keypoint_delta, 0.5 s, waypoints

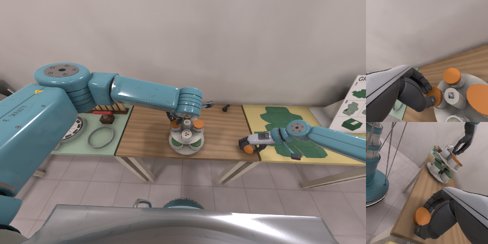R 331 576 262, 0 100 0, -96 0 29, 45, tips 15 14 124, 21 76 125, 4 73 126. L -33 424 327, -1 100 0, 58 0 -82, 15, tips 16 -32 123, 21 -62 124, 4 -63 125. Base. Head 2 53. Camera 1372, 0 80 60, 100 0 0

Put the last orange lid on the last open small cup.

R500500500481500506520500494t504547484i500468490m500484494 L499504500506500494498500506t499504501i500497501m500498501
